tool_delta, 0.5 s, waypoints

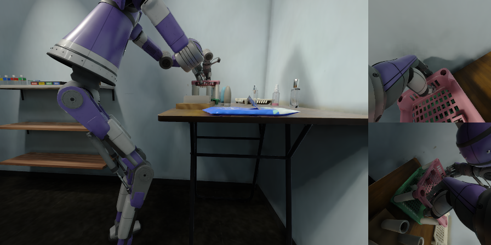R 107 -82 1059, 44 90 -3, 10 -1 100, 18, tips 15 29 125, 24 65 126, 6 61 126, -10 43 56. L 186 -81 1302, 1 100 0, -10 0 -99, 13, tips 15 -29 124, 24 -59 125, 7 -55 125, -10 -43 56. Base. Camera 806, 0 16 99, 100 0 0

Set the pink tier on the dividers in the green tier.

R500500500502500499505t500497500i500502500m500502500r500499500 L501500499501500500504t500503500i500498500m500498500r500500500 B500500500
